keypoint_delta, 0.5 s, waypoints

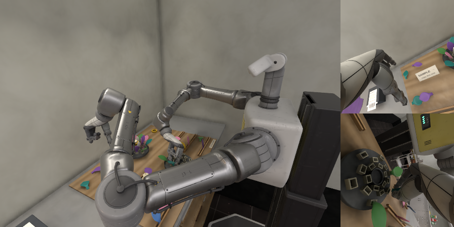R -1 565 708, -20 83 -52, 90 -5 -43, 0, tips 17 39 134, 17 63 136, 7 47 72, -11 45 64. L -309 381 619, 0 100 0, 94 0 -35, 73, tips 9 10 133, 17 -111 135, 7 -47 80, -11 -43 71. Base. Camera 641, -1 38 92, 100 3 0

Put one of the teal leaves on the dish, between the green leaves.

R502508498496500500496500500t501507498i501493498m500500500r500500500 L500500500505500498496500502t500500500i500498500m500500500r500500501 B501500500
